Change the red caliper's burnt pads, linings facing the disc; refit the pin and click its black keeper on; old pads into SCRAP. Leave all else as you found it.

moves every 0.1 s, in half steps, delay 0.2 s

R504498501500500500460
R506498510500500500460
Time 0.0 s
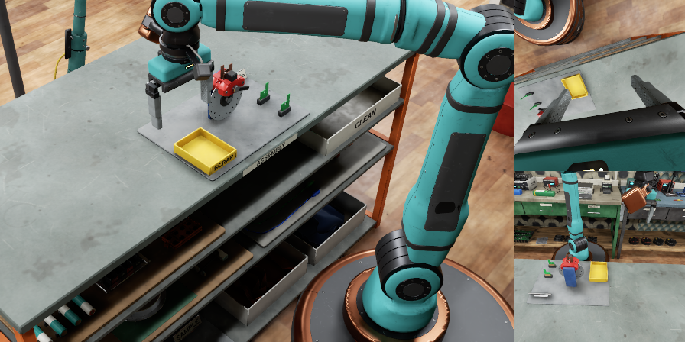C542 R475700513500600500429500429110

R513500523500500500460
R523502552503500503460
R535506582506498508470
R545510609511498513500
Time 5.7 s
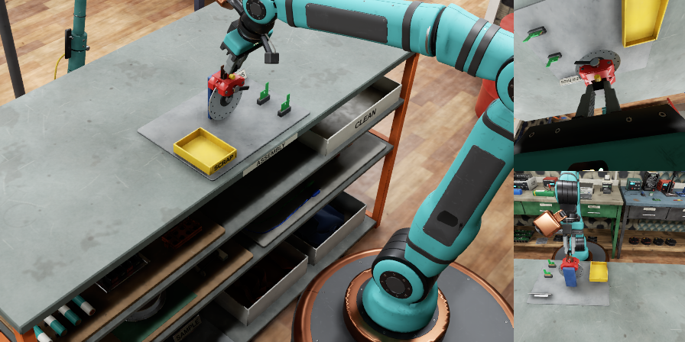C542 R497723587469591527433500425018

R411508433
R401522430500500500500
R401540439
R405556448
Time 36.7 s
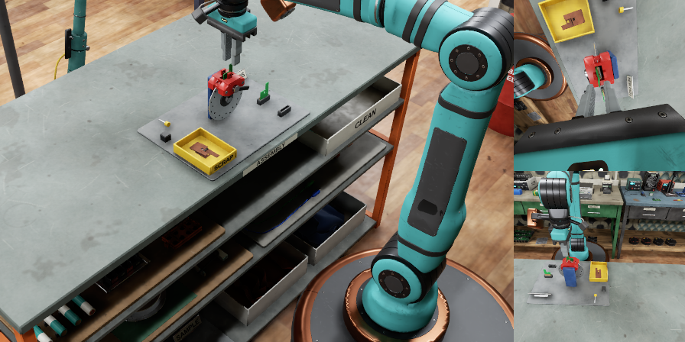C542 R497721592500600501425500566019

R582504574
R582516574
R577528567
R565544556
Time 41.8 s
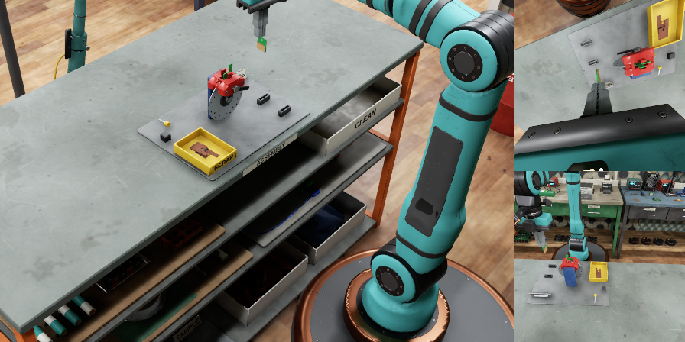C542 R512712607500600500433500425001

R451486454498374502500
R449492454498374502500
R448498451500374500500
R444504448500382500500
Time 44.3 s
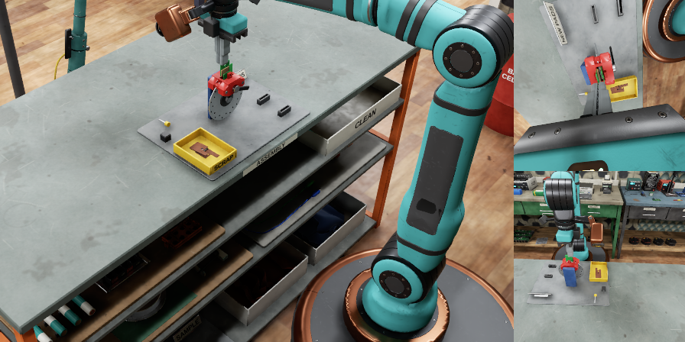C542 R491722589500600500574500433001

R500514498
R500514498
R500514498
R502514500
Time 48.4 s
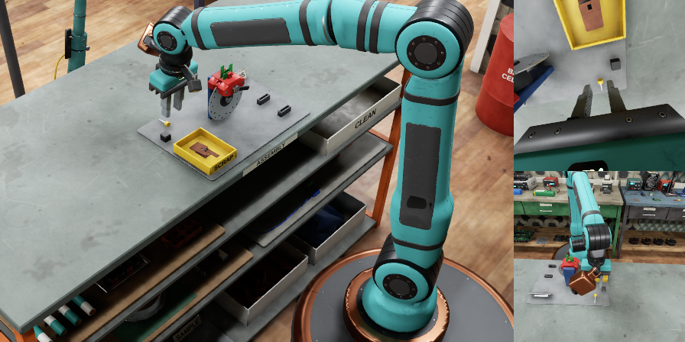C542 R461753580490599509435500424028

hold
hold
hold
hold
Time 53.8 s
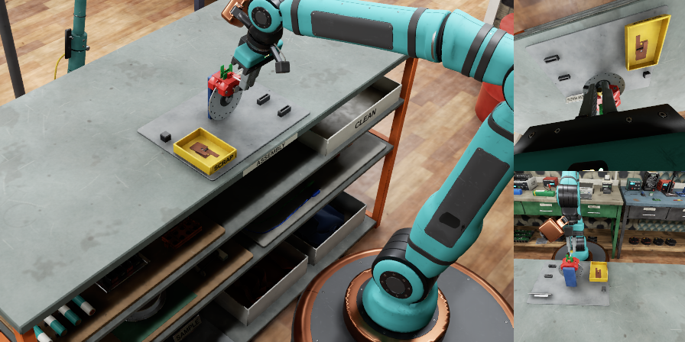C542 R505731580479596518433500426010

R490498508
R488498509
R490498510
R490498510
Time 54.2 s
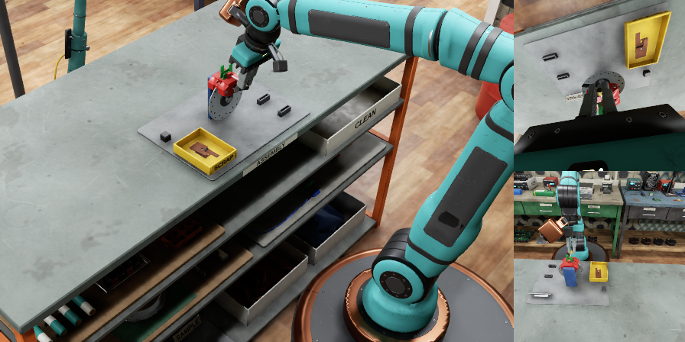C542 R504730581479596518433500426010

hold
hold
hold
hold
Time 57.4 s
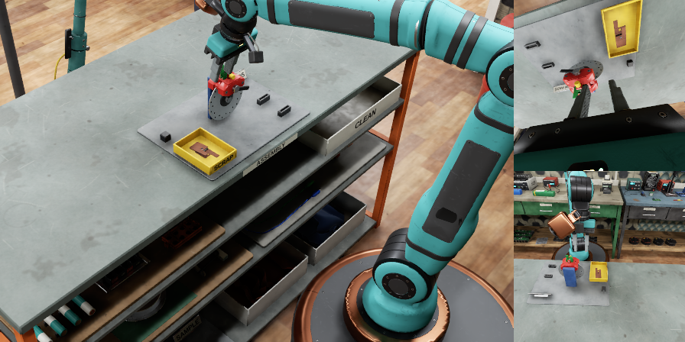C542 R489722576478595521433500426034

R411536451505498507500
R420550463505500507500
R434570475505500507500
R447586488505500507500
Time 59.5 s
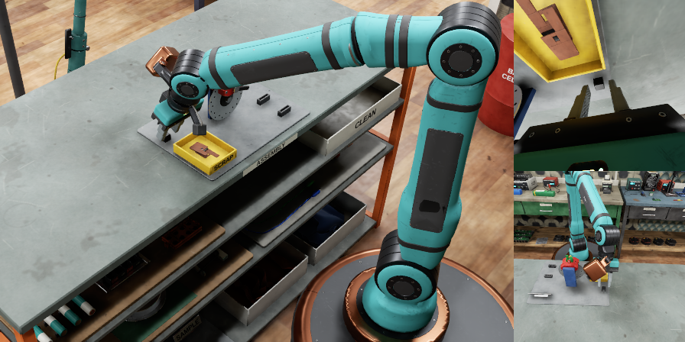C542 R459759569470591528433500426034

R497514505
hold
hold
hold
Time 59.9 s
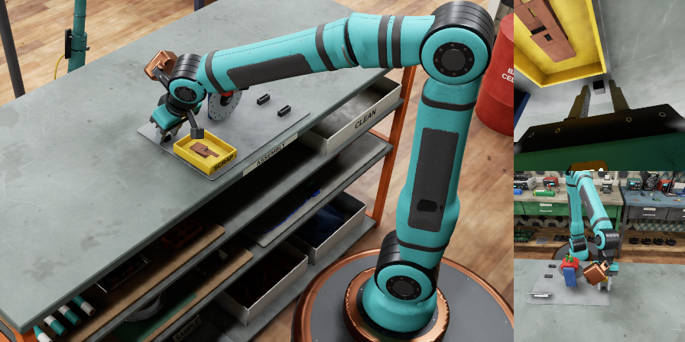C542 R458763570470591528432500426034

R502498500500500500466
hold
hold
hold
hold
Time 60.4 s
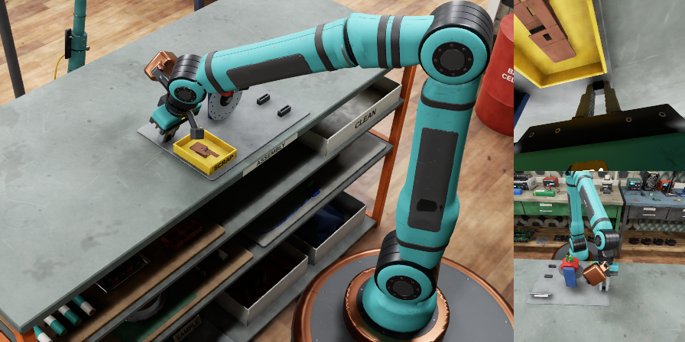C542 R458763570470591528433500426017

hold
R502482498
R504464499
R511440496
R520418492
R531396489
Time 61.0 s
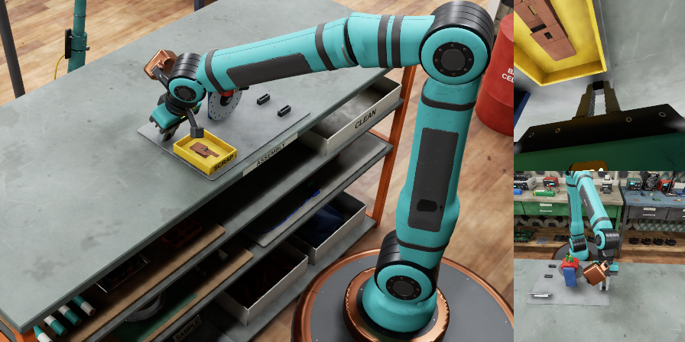C542 R458761570470591528433500426017

R546380486
R562370489
R577372495
R590382502500498500500
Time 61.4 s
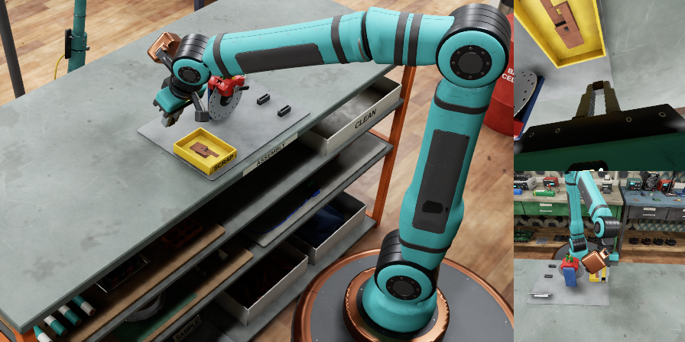C542 R462747569470591528433500426017

R601394509
R605414524
R606432538
R599456559
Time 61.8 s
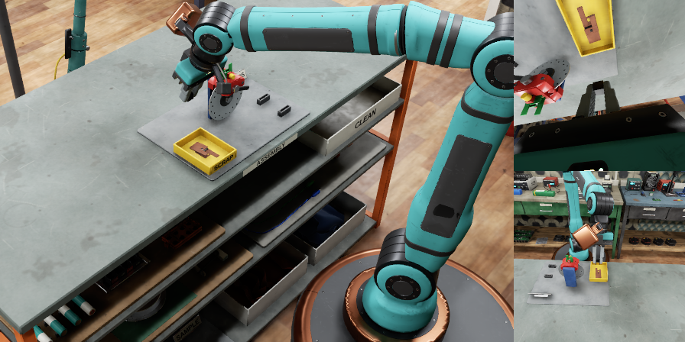C542 R474729569470591527433500426017

R591476576500500500500
R576498581
R559512575
R537522555
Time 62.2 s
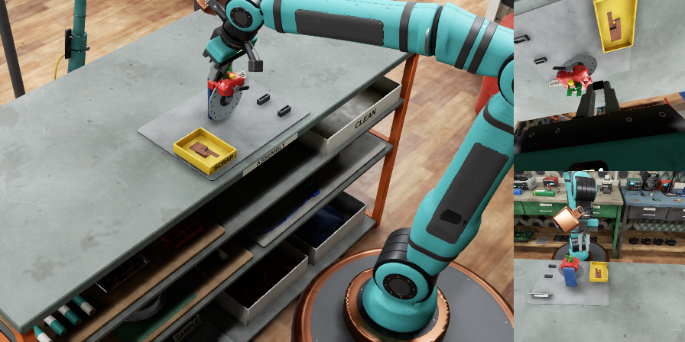C542 R490721576469591527433500425017

R519526535
hold
R503510507
hold
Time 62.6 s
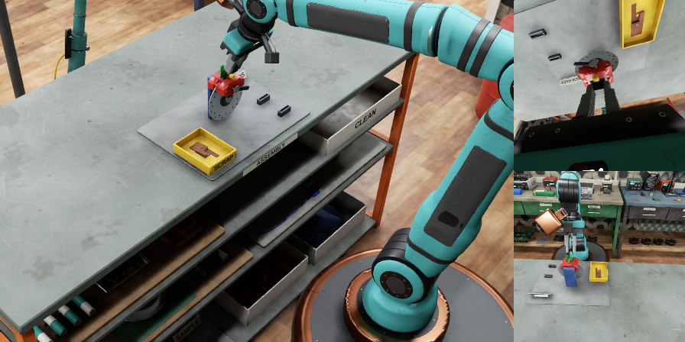C542 R497723586470591527433500425017

hold
hold
R502500498
R502504498
R500508498
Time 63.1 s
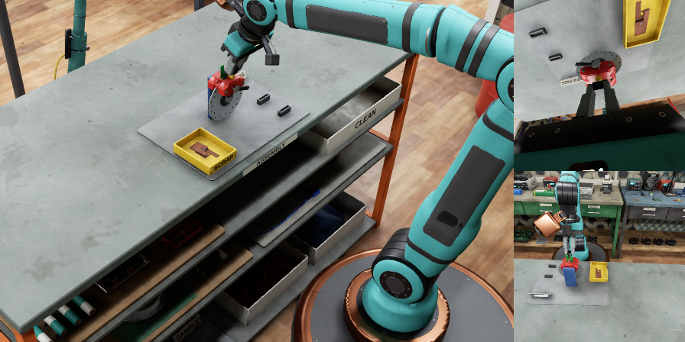C542 R497725587470591527433500426017

R500510498
R500512498
R500512500
R500512500
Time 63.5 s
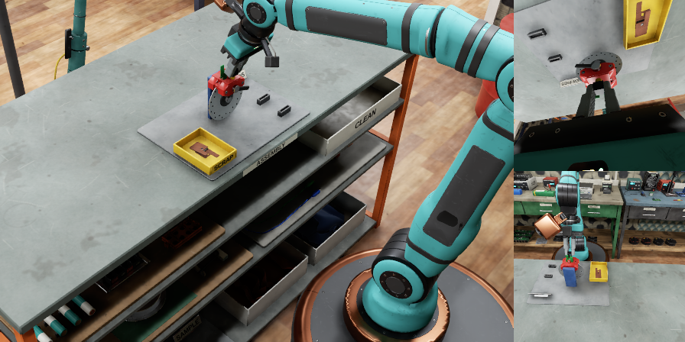C542 R497726587470591527433500426017

R500512500
R500512500
R500514500
R502514500
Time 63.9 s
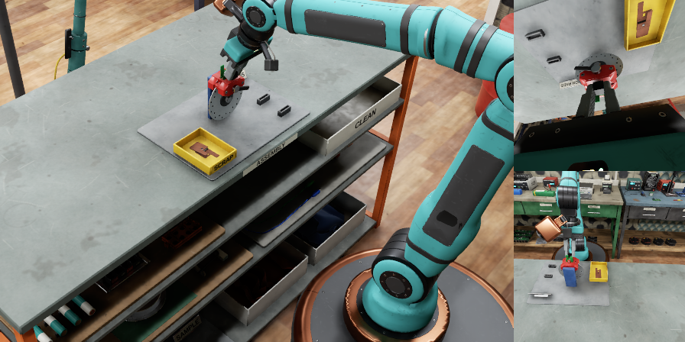C542 R497728587470591527433500426017

R502514498
R502520498
R502524498
R503528497
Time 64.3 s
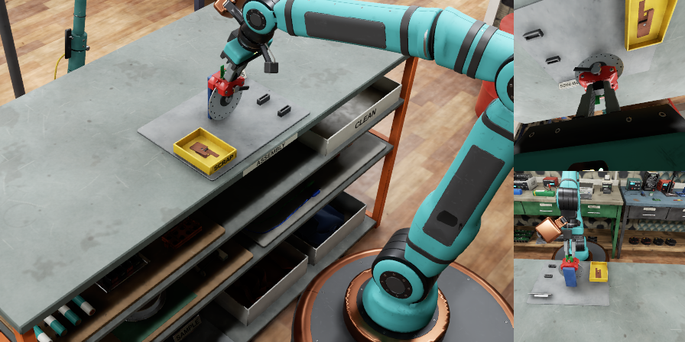C542 R497730588469591528433500426017

R502532498
R500498498500500500500
R502498498498500498500
hold
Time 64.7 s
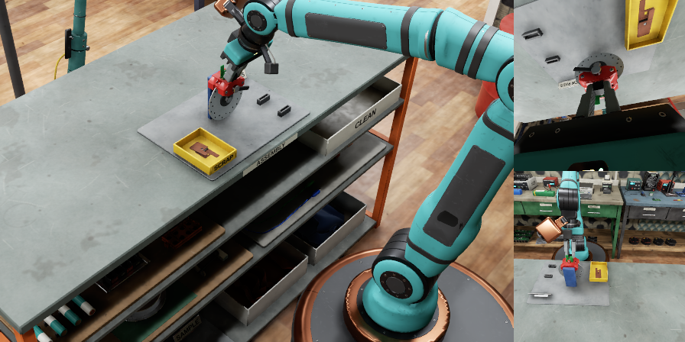C542 R497730588468590529433500426017

hold
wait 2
R503498497498500498500
R503496497
hold
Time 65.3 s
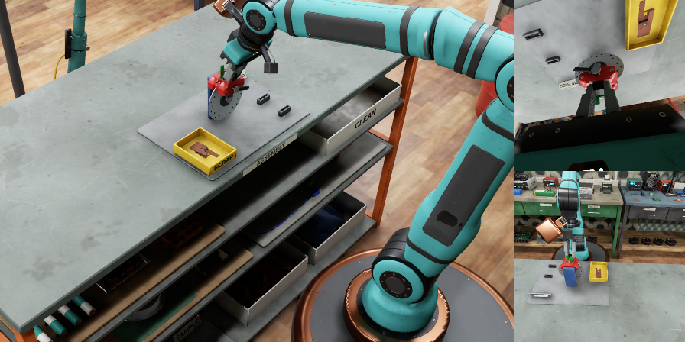C542 R497730588469591528433500425017

hold
hold
R502498498500500500500
hold
hold
hold
R502498498500500500500
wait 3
R500498498500500500517
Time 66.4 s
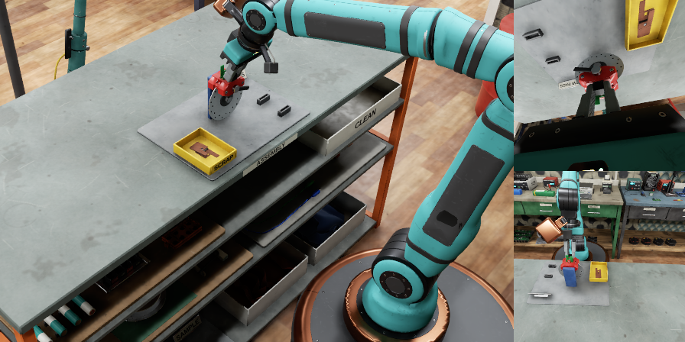C542 R497730588469591528433500425017

hold
hold
hold
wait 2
R507482495498500498500
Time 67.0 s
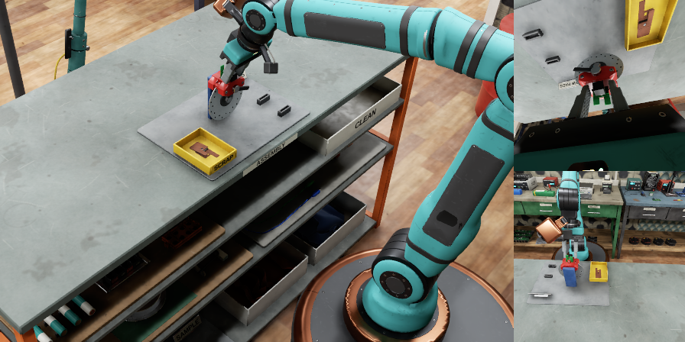C542 R497730588469591528433500425034

R515466489
R522446483
R529430474500500500540
R536412467500500500540
R544398461500500500540
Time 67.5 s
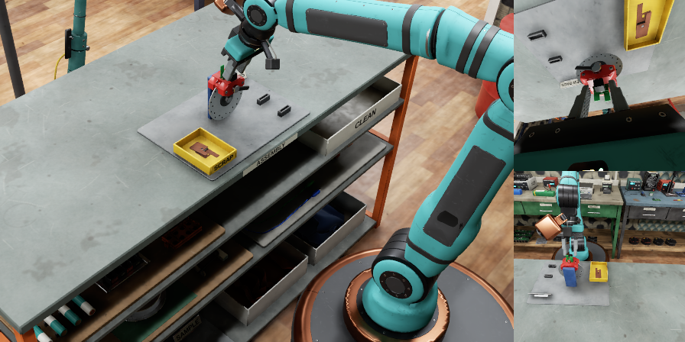C542 R498726586470591527433500425034

R546396459500500500520
R543402463
R536424469
R526446477
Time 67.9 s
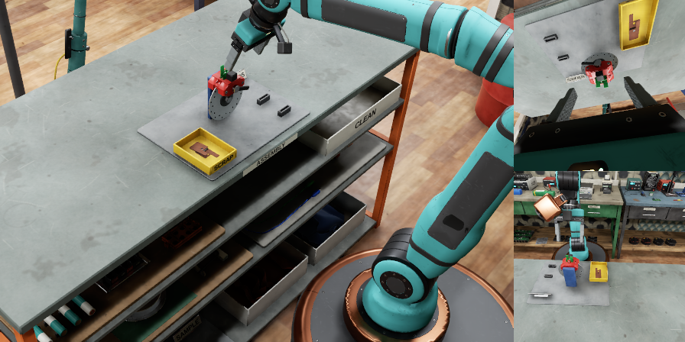C542 R504712581470591527433500426090

R516468485
hold
R505492497
hold
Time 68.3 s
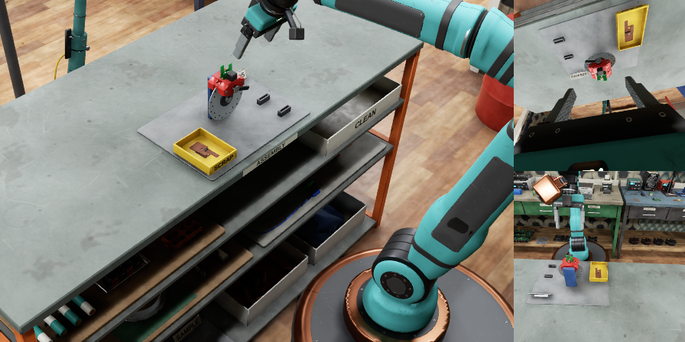C542 R508702577470591527433500425090

hold
hold
hold
hold
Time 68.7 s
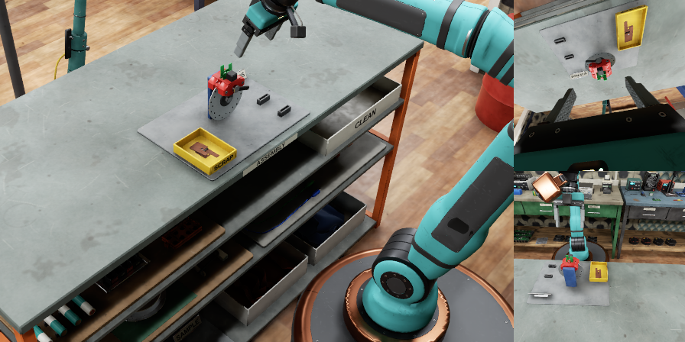C542 R509701577470591527433500425090

hold
hold
hold
hold
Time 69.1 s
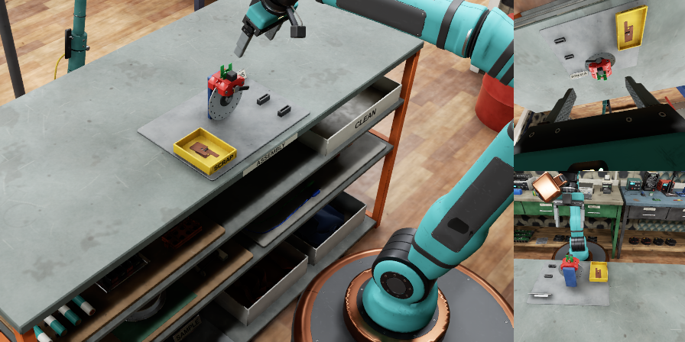C542 R509701577470591527433500425090

hold
hold
hold
hold
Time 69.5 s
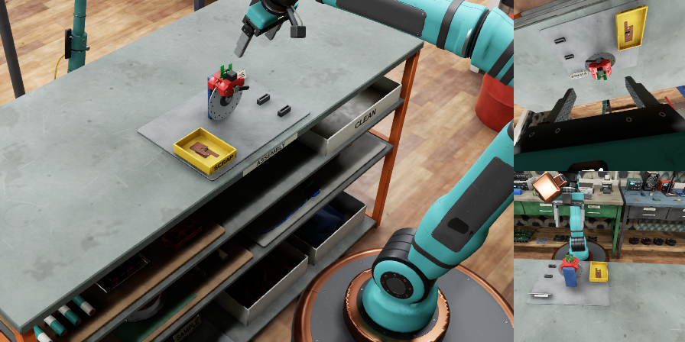C542 R509701577470591527433500425090

done
